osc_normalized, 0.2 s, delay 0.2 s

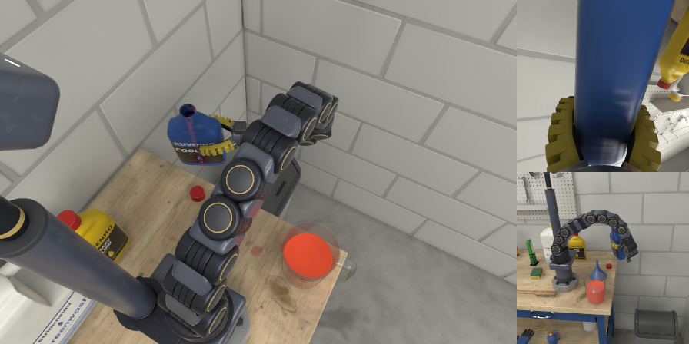R 316 195 204, -45 89 -5, -87 -45 -19, 52. Camera -33 -134 833, 44 25 -86, 49 -87 0

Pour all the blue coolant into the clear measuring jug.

[-0.093, 0.216, -0.064, -0.064, 0.079, 0.213, 0.03]
